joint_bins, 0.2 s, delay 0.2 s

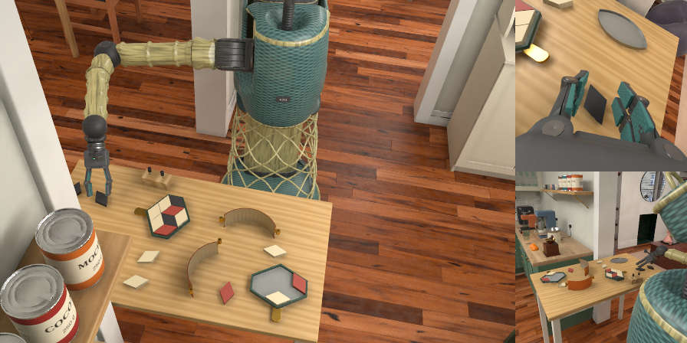R joints 127 102 57 111 81 52 5, 655 -677 938, 69 8 -72, 11 -99 0, 52. Torso joints 582. Camera 1868 -182 2456, -66 4 -75, 0 100 5

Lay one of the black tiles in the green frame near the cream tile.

128 128 127 127 129 127 127 118 128
